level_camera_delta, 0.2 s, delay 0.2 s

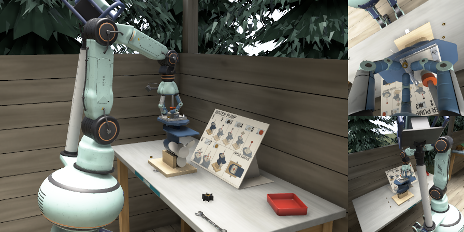R -28 309 1612, 0 100 0, 51 0 86, 22, tips 0 -19 133, 16 10 133, -16 10 133. Base. Camera 1313, 0 20 98, 100 0 0

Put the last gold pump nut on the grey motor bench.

R505500498499498499501t500500500i501500500m499500500 B500500500
